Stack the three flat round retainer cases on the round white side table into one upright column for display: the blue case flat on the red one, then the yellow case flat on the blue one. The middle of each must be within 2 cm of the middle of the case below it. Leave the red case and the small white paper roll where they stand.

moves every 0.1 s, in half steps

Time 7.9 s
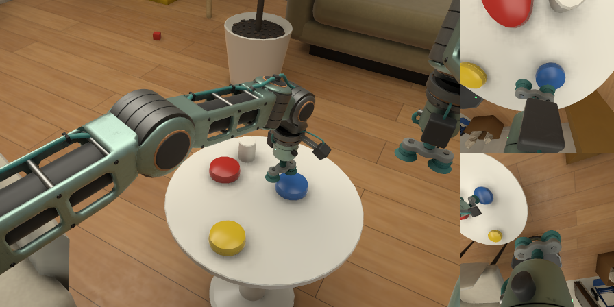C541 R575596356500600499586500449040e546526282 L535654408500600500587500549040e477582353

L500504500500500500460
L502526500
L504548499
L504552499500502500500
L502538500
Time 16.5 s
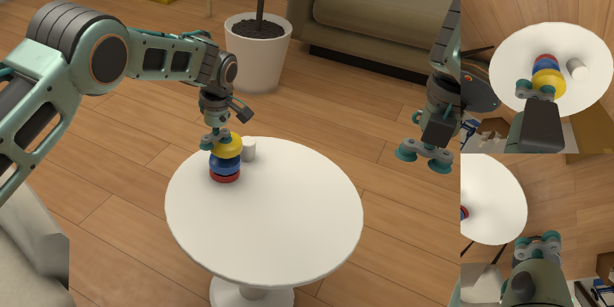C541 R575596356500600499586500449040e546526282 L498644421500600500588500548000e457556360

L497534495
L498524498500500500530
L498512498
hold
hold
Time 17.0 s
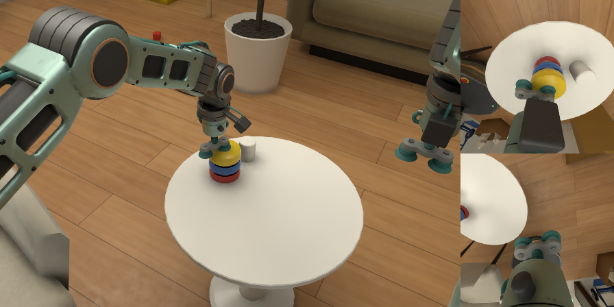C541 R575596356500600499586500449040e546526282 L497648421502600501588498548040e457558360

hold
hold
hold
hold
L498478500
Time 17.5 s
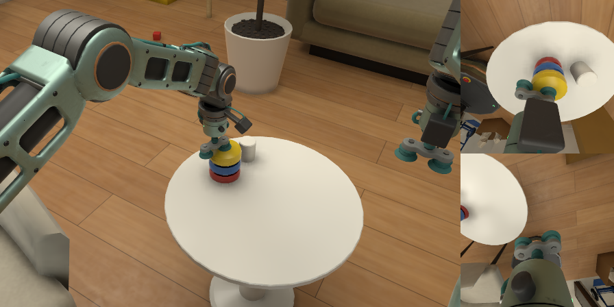C541 R575596356500600499586500449040e546526282 L497649421500600499588500548040e458558360

L494452497
L482428489
L465420480
L444430470
L429450462
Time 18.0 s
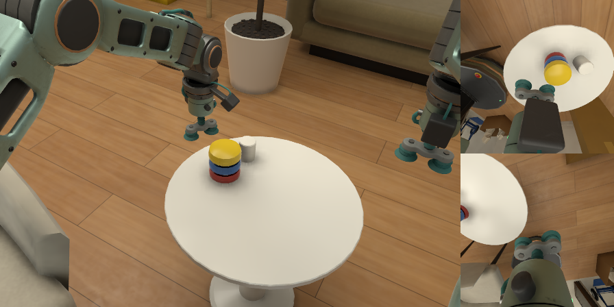C541 R575596356499600499586500449040e546526282 L488632416500600500587500548040e452543355

L435474463e471440469
L450488471e484462477
L472498485
hold
L500500500
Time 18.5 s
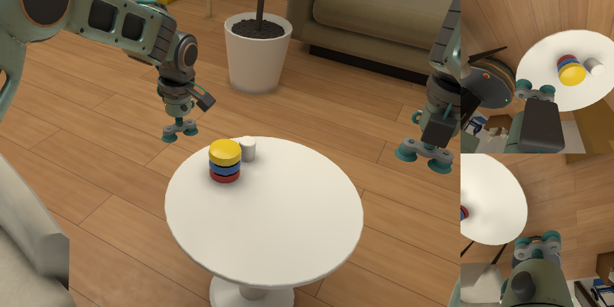C541 R575596356500600499586500449040e546526282 L479629411500600500588500548040e447534350

hold
hold
hold
hold
hold
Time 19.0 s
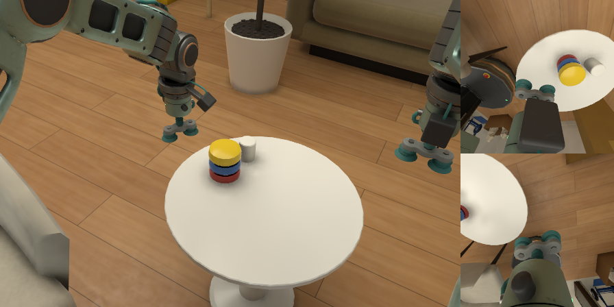C541 R575596356500600499586500449040e546526282 L479629411500600499588500548040e448534350

hold
hold
hold
hold
hold
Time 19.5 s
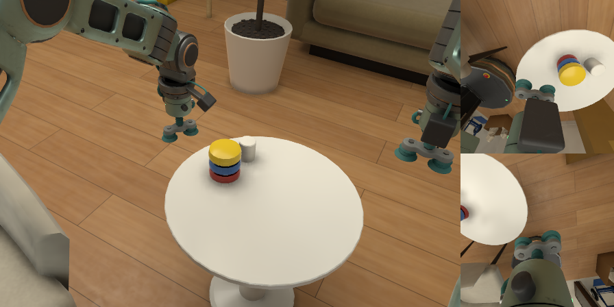C541 R575596356500600499586500449040e546526282 L479629411500600499588500548040e448534350

done
